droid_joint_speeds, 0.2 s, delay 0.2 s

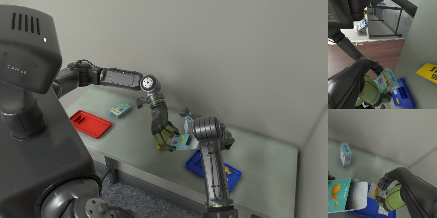R joints 50 25 -48 110 34 -91 48, 506 -61 103, -2 11 -99, 99 17 0, 21, tips 14 28 124, 24 64 125, 6 64 125, -10 41 61, -21 40 56. L joints 60 47 -69 105 118 -57 -124, 423 40 98, 42 -63 -65, 83 55 1, 51, tips 15 -14 124, 23 -80 126, 6 -80 125, -10 -43 56, -22 -42 51. Torso joints 379. Base. Camera 40 -445 773, 43 63 -65, 83 -56 1

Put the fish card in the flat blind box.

[0.35, -0.16, -0.25, 0.11, -0.07, -0.36, -0.27, 0.93, 0.000, 0.000, 0.000, 0.000, 0.000, 0.000, 0.000, 0.000, 0.000, 0.000, 0.000, 0.000, 0.000, 0.000, 0.000, 0.00, 0.00, 0.00, 0.00, 0.00, 0.00, 0.00, 0.62, 0.000, 0.000, 0.000, 0.000, 0.000, 0.000, 0.000, 0.000, 0.000, 0.000, 0.000, 0.000, 0.000, 0.000, 0.000, 0.000, 0.000, 0.000, 0.00]
